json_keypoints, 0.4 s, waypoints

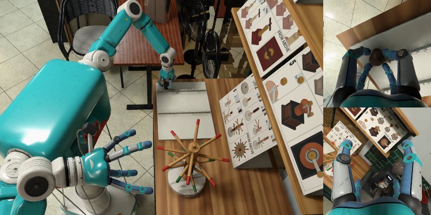R 421 -203 1489, 78 58 -24, 58 -81 -8, 126, tips 0 -73 123, 72 0 123, 0 72 123, -72 0 123. L 269 581 888, 0 0 -100, 73 69 0, 40, tips 0 26 123, 27 0 123, 0 -28 123, -27 0 123. Base. Camera 543 -460 2054, -17 59 -79, 95 31 2
{"right": {"points": [327.4, -272.6, 1517.7, 379.0, -143.9, 1495.0, 463.3, -262.7, 1483.8], "thumb": [0.0, -72.6, 123.2], "index": [72.4, 0.0, 123.3], "middle": [0.0, 72.4, 123.3], "ring": [-72.4, 0.0, 123.3]}, "left": {"points": [268.7, 581.3, 1008.1, 291.0, 602.0, 888.2, 247.2, 560.6, 888.0], "thumb": [0.0, 26.0, 123.3], "index": [27.1, 0.0, 123.1], "middle": [0.0, -27.7, 122.8], "ring": [-27.0, 0.0, 123.0]}, "base": [0.0, 0.0, 0.000]}

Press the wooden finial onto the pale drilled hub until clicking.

{"right": {"points": [327.7, -272.6, 1517.4, 379.5, -143.9, 1494.9, 463.7, -262.8, 1483.6]}, "left": {"points": [267.6, 581.6, 1008.1, 282.9, 594.2, 888.2, 255.2, 568.2, 888.0], "thumb": [0.0, 19.4, 123.3], "index": [20.8, 0.0, 123.1], "middle": [0.0, -22.5, 122.9], "ring": [-20.6, 0.0, 123.0]}, "base": [0.0, 0.1, 0.000]}
